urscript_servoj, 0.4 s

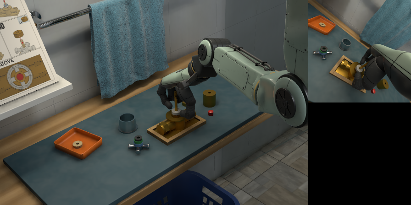R joints 37 -11 98 14 -51 -23, 446 -203 69, 2 -1 -100, 94 -33 2, 22, tips 23 27 128, 23 84 130, 8 53 82, -13 48 74. Torso joints 786. Camera -98 792 814, 45 -72 -53, -87 -50 -6
servoj([0.6423, -0.1914, 1.7157, 0.2405, -0.8931, -0.3949])
rq_move(206)
set_thumb([0.023, 0.027, 0.128])
set_index([0.023, 0.084, 0.130])
set_middle([0.008, 0.053, 0.082])
set_ring([-0.013, 0.048, 0.074])
set_torso([0.786])

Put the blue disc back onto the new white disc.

servoj([0.6614, -0.1974, 1.8089, 0.2647, -0.9867, -0.3896])
rq_move(209)
set_thumb([0.022, 0.028, 0.129])
set_middle([0.007, 0.053, 0.089])
set_ring([-0.013, 0.048, 0.079])
